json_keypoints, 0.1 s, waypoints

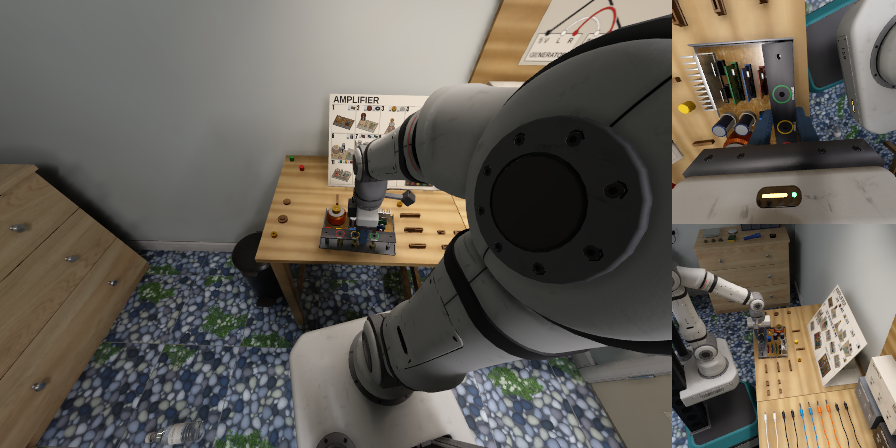R 341 -29 69, 0 0 -100, -95 32 0, 33. Base. Head -14 50. Camera -2 131 552, 62 -15 -77, -24 -97 0
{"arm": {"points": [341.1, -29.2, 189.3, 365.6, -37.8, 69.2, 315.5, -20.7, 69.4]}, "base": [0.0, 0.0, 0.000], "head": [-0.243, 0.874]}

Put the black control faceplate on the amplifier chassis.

{"arm": {"points": [339.9, -29.9, 182.2, 359.4, -37.6, 62.1, 319.3, -22.3, 62.2]}, "base": [0.5, 0.0, 0.000], "head": [-0.235, 0.874]}
